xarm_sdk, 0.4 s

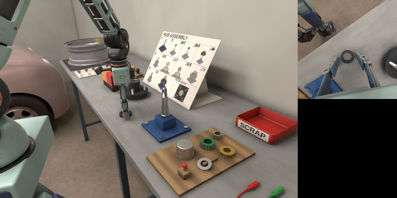R 334 329 28, 0 0 -100, 0 100 0, 64. Camera 301 -425 415, 16 89 -42, 98 -20 -6
arm.set_servo_cartesian([333.5, 329.5, 28.4, -180.0, -0.1, 179.9])
arm.set_gripper_position(392)

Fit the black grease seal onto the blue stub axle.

arm.set_servo_cartesian([333.6, 329.6, 23.4, -180.1, 0.0, 179.9])
